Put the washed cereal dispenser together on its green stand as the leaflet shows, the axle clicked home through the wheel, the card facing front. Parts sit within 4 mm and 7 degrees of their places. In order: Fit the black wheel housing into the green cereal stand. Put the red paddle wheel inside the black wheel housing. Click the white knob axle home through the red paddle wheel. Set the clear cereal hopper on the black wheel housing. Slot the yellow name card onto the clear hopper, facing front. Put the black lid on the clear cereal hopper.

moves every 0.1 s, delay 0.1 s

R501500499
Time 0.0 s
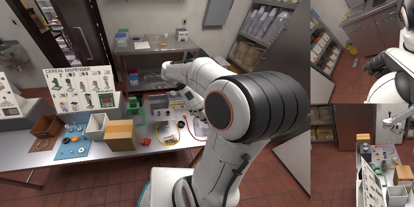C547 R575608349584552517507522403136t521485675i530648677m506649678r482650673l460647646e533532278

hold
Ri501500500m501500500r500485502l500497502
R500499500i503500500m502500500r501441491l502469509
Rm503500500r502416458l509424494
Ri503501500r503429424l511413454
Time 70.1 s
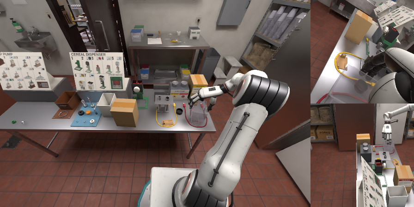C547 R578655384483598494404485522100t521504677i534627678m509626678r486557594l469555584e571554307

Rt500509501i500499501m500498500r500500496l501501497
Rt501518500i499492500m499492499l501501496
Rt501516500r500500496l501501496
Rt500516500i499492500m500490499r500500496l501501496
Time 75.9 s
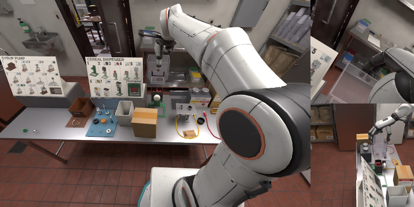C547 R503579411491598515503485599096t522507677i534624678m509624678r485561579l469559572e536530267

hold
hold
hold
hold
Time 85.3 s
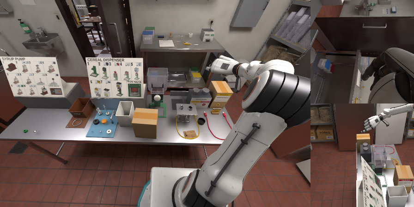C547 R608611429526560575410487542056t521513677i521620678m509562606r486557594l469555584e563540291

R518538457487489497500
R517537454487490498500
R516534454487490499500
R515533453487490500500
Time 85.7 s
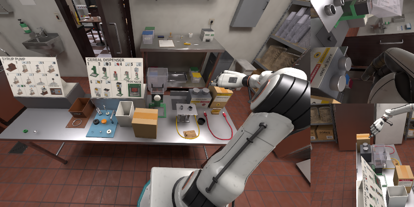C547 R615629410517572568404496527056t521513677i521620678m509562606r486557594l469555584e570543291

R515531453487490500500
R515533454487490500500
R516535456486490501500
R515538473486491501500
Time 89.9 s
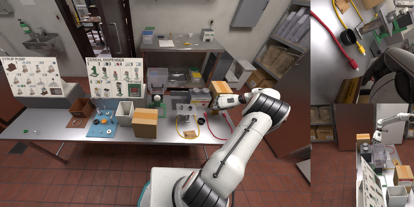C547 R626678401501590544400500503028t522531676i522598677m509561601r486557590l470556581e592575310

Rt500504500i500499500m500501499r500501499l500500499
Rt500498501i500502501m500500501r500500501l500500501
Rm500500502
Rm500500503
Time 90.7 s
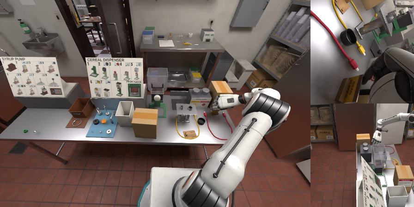C547 R626678401501590544400500503037t521526677i522607679m509562605r486557594l469555584e592575310

hold
hold
hold
hold
hold
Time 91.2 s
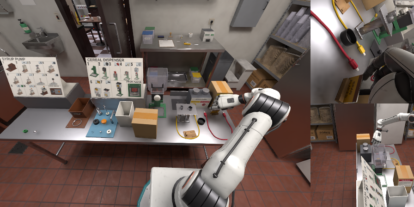C547 R626678401501590544400500503057t521513677i522620678m509562605r486557594l469555584e592575310

hold
R493499498
R489499497501500500500
R491498497502498500500
R497498496503497500500
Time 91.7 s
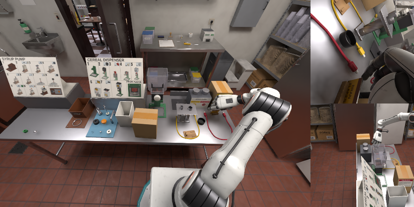C547 R624678401501589545400500503057t521513677i522620678m509562605r486557594l469555584e591573310

R500499496503496500500
R501499496503496500500
R500500496503497500500
R500500495503497500500
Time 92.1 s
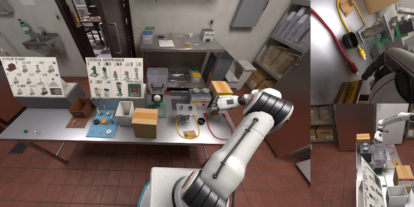C547 R623678399499587549400500497057t521513677i522620678m509562605r486557594l469555584e591572309

R501499496503496500500
R501499496503496500500
R500499496503497501500
R500499496503497500500
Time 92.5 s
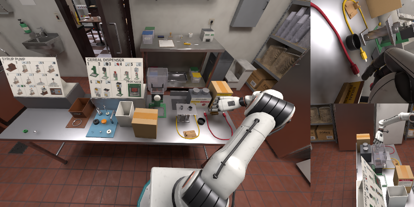C547 R624678398496585553400500492057t521513677i522620678m509562605r486557594l469555584e593573308

hold
R499499499500499500500
hold
hold
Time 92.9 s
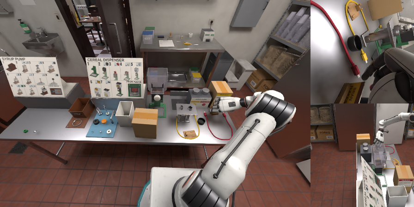C547 R624678398494584554401500489057t521513677i522620678m509562605r486557594l469555584e593573308

Rt500503500i500499500
Rt500509500i500493500
Rt500512500i499490500
Rt500511500i500489500
Rt500499500i500499500
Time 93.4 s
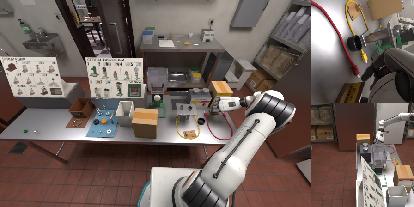C547 R624678398494584554401500489046t521520677i521614679m509562605r486557594l469555584e593573308

Rt500502499i500496499m500500499r500500499l501500499
Rt501506499i501493499m500500496r500500496l501501496
Rt501511499i501489499m500500495
Rm500500495r500500496l501501496
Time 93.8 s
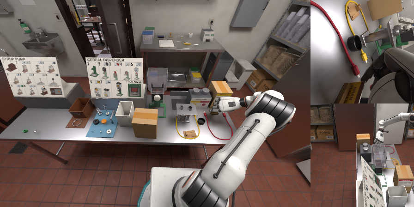C547 R624678398494584554401500489042t521523677i521610678m509562604r486557592l470555583e593573308

Rt500511499i501489499m500500496r500500496l501501496
Rm500500496r500500496
Rt500508499i500492499m500500496r500501496l500501497
Rt500496501i499505501m500500508r499501506l500499507
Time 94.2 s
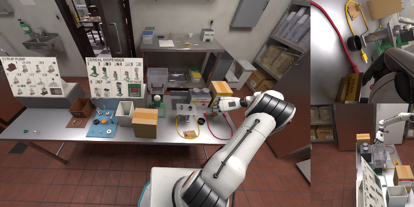C547 R624678398494584554401500489026t522533676i522599677m509562598r486557587l470557578e593573308

Rm500500509r499502506
hold
Rr500500503
Rt500496500i500503500
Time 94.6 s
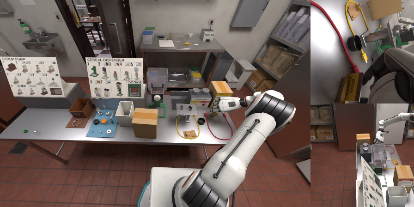C547 R624678398494584554401500489032t522530677i522604678m509562605r485559592l470556584e593573308

R498499499t500491500i500508500
R496499499t500486500i500513500
R496498499t500488500i500512500r500499500
R496498498
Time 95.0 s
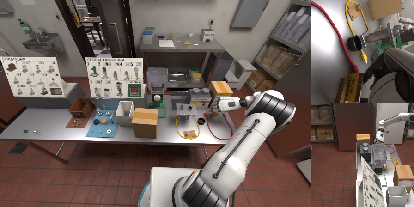C547 R623678398494584554401500489044t522521677i522612678m509562605r486558594l470556585e593573308

R496499498
R496499499
R497499499
R497499499
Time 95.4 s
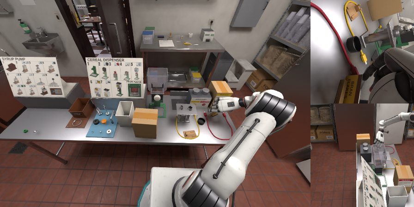C547 R622678397494584554401500489055t522514677i522619678m509562605r486557594l470556585e592572308

R496499498
R496498498
R496498498500499500500
R496499499499497500500
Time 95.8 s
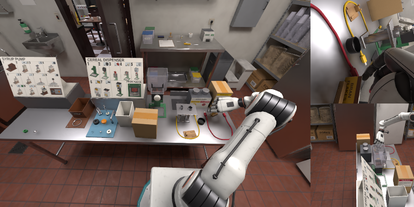C547 R621678397494584554401500489055t522514677i522619678m509562605r486557594l470556585e592571308

R498499498498495499500
R500498498497493499500
R501498498497493499500
R501499498496493499500
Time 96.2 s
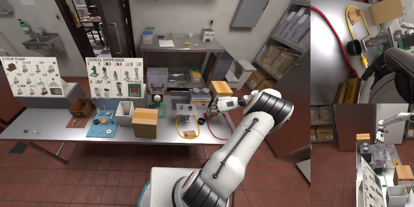C547 R620678397491586551402501482055t522514677i522619678m509562605r486557594l470556585e592573309

R501498498497493499500
R501499498497493499500
R501499498497493499500
R501499498497493499500
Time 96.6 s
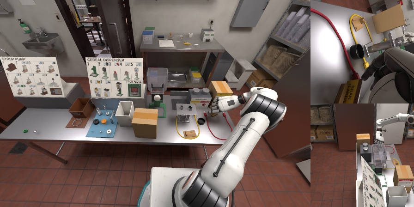C547 R620678396487588545404501471055t522514677i522619678m509562605r486557594l470556585e593578312

R501498498497493498500
R501499498496493498500
R501499499497493499500
R500499499497494499500
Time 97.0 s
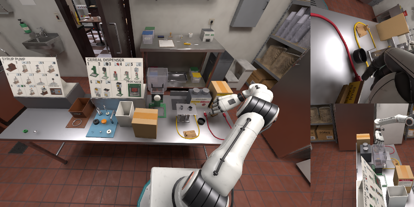C547 R621677395484591539408501461055t522514677i522619678m509562605r486557594l470556585e593583315

hold
hold
R500499499
hold
Rt500506500i500496500
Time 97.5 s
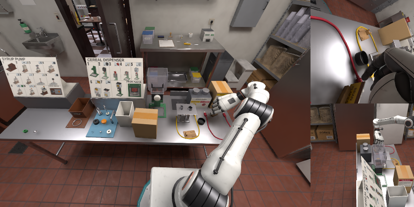C547 R621678394483592536410500456055t522514677i522619678m509562605r486557594l470556585e593587317

Rt500507500i500495500
Rt500507500
Ri500495500
Ri500497500m500500499r500500499l500500499
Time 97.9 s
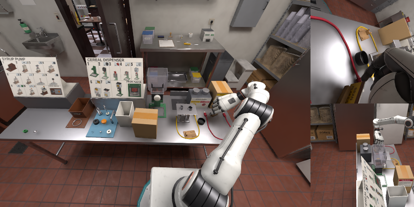C547 R621678394483592536410500456046t522521677i522615678m509562605r486557594l470556585e593587317

Rt500499500i500499500m500500501r500501500l500499500
Rt500501500i500498500
Rt500503500i500496500m500500498r500501498l501500498
Rm500499495r500500496l501501496
Rt500504500i500496500r500500496
Rm500500496r500500496l500501497
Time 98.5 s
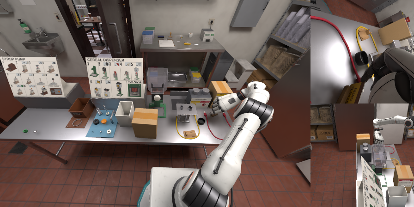C547 R621678394483592536410500456043t522522677i522611678m509562603r486558591l470556583e593587317

Rt500505499i500495499
Rt500509499i500491499m500501496r500501497l500501497
Ri501491499m500500496r500501496l501501497
Rt500510499i501491499m500500496r500501496l501501497
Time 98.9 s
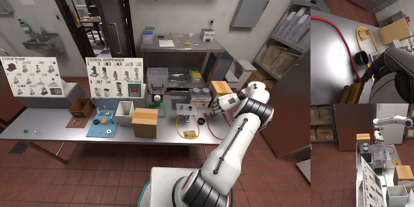C547 R621678394483592536410500456042t521523677i521610678m509562598r486558587l469557579e593587317

Ri501491499m500500496r500501496l501501497
Rm500500496r500501496l500501497
Rt501510499m500500496l500501497
R499499499500501500500m500501497r499501497
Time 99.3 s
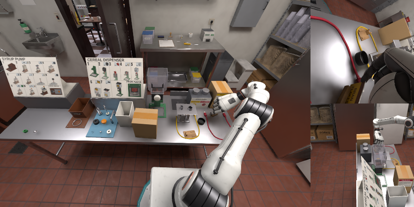C547 R621678394483592536410500456041t521523677i521610678m509562592r486559582l470559574e593587317

R498499499500504500500
R498498499500506500500m500502498r499502498l500501499
R498498499500508500500
R498499500501509500500
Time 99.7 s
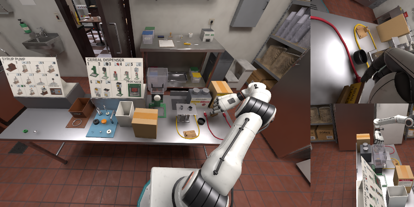C547 R621678394485592537407500462042t521523677i521610678m509564589r485560580l469560573e593584316

R498499500501509500500
R497498500500509500500
R497498500500509500500
R498498500500509500500
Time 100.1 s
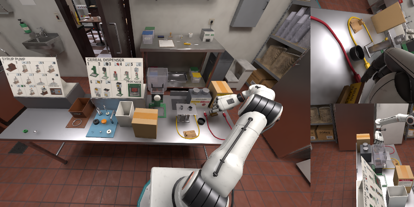C547 R621678395491592539403500476042t521523677i521610678m509564589r485561579l469560572e592579313

R498499500500509500500
R498499500501508500500
R498499500501509500500
R498498500500509500500
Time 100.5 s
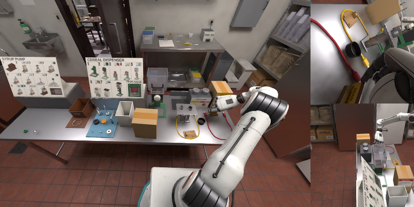C547 R620678395496592540401500489042t521523677i521610678m509564589r485561579l469560572e591574311

R498498500500507500500
R499499499500506500500
R499499499
hold
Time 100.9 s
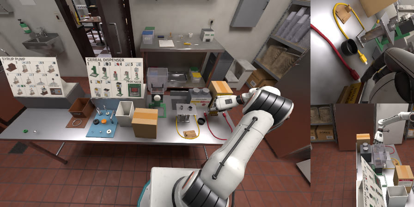C547 R620678396500592540400500500042t521523677i521610678m509564589r485561579l469560572e589570309

hold
hold
R499488498
R500478498
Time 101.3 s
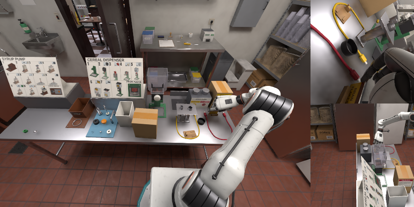C547 R620677396500592540400500500042t521523677i521610678m509564589r485561579l469560572e589570309

R500471496
R499472491
R500470478
R499470464
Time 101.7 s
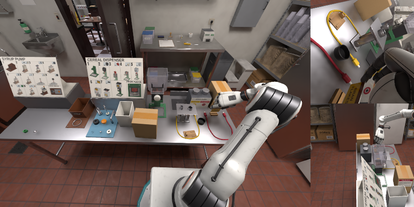C547 R620665393500592540400500500042t521523677i521610678m509564589r485561579l469560572e587564306

R491468458500500500500
R481465461500500499500
R468463483499499498500
R458463505498499498500
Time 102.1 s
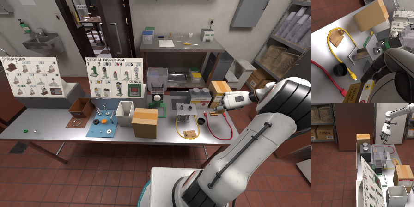C547 R615651377502591541400502501042t521523677i521610678m509564589r485561579l469560572e579549293

R453465518498500498500
R450465520499500498500
R449465517500499498500
R448466514501499498500
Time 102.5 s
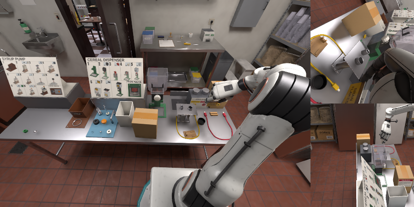C547 R595635384507592540400507501042t521523677i521610678m509564589r485561579l469560572e564540288

R447466511501500499500
R448467508502500500500
R448468505503500500500
R447468502
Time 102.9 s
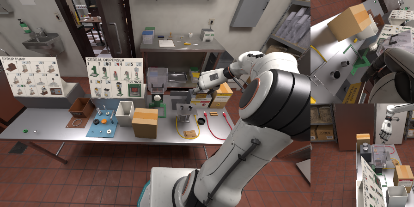C547 R573621389510590542401510501042t521523677i521610678m509564589r485561579l469560572e552534280

R446469499502500501500
R445469496503500501500
R447470492504500502500
R446470489504499503500
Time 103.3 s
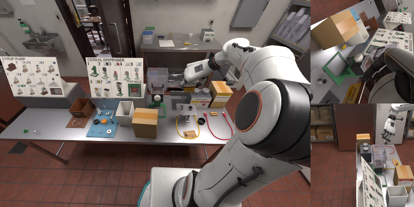C547 R549607389511589545401511503042t521523677i521610678m509564589r485561579l469560572e542530269

R448471486503499503500
R449472483503499503500
R449472479504499504500
R449473478504499505500
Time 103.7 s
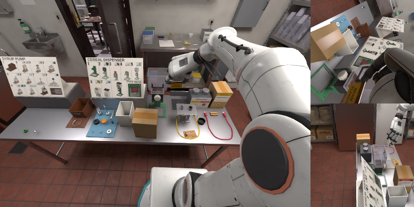C547 R526595383508587549400508503042t521523677i521610678m509564589r485561579l469560572e537529255

R449475481503499506500
R451480490503499507500
R464495512503499506500
R480509533
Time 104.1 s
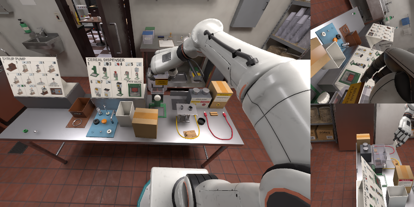C547 R504585378502584554400501503042t521523677i521610678m509564589r485561579l469560572e537530243

R493515537500499503500
R500513528
R502507514
hold
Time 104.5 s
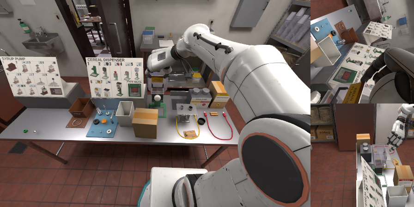C547 R501591390500584554400498502042t521523677i521610678m509564589r485561579l469560572e537529256

hold
hold
hold
hold
R502500499
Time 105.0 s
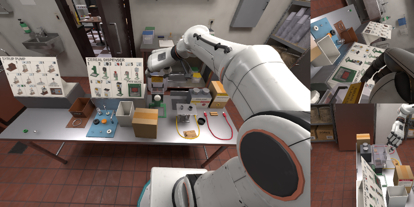C547 R501591391499584554400498502042t521523677i521610678m509564589r485561579l469560572e537529257

R503501499
hold
hold
hold
R501504502502500499500
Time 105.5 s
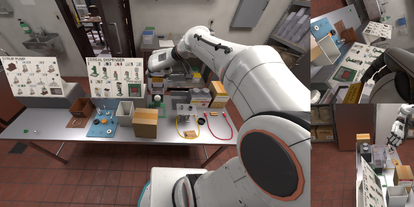C547 R501591391499584554400498502042t521523677i521610678m509564589r485561579l469560572e537529257

R502508504504500499500
R502509504504500499500
R502507504
R501507503501500500500
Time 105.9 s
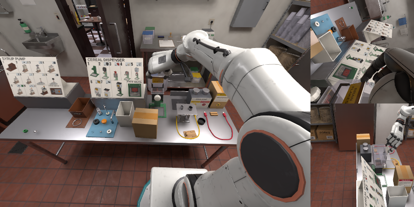C547 R502594393500582558400499502042t521523677i521610678m509564589r485561579l469560572e537529256

R501506501
R500504500
R500503500499500500500
R501502500498500500500
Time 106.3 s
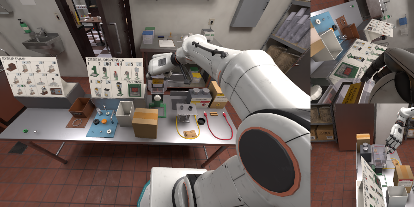C547 R502597394501581558400499502042t522523677i521610678m509564589r485561579l469560572e537529257

R501501501497500500500
R501500501497500501500
R501500501497499501500
R501499501
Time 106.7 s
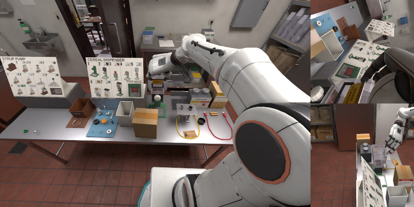C547 R502598394500583555400499502042t522523677i521610678m509564589r485561579l469560572e537529260

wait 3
Rt500505500i501495500
Rt500499500i500499500
Ri500501500
Rt500498500i500502500
Rt500498500i500502500
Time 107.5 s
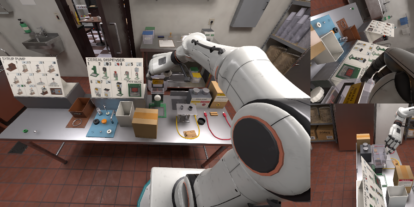C547 R502598394500584554400499501044t522522677i521611678m509564589r485561579l469560572e537529261

Rt500497500i500503500
Rt499491500i500508500m500498506r500498505l501497503
Rt498490500i500507500m500497510l500498503
Rt498491500m500497511r500498510l500498506
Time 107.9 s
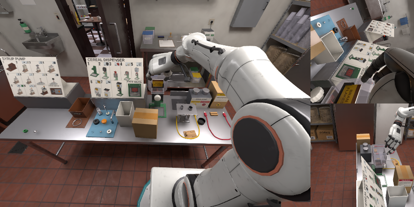C547 R502598394500584554400499501049t523518677i521615678m509564590r485560580l469559573e537529261

Rt498494500m500500509r500499507l501499504
R501498497m500501506r500500505l502497505
R500495493t499499499m500501504r500500503l501498504
R500491487t500501499r500500503l501499505
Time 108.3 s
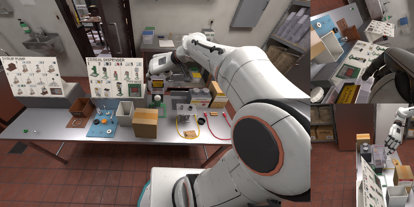C547 R502598394500584554400499501060t521509677i521619678m509562603r486558590l469556579e537529261

R500486482t501503500m500500501l501500503
R501483479t501504501m500500501r500499502l501500502
R501481477
R501482479t500502500
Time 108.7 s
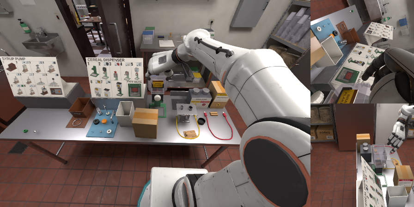C547 R502592387499584554400499501058t521511677i521619678m509562605r486558593l470555584e537529253

R500486483
R500492490499500499500
R501497496
hold
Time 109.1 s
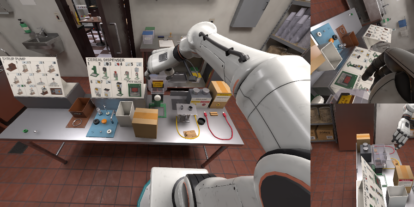C547 R502586380500584554400499502056t521513677i521619678m509562605r486557594l470555584e538530246

hold
hold
Rt500499500i500502500m500500501
Rt500493501i503509501m499501516
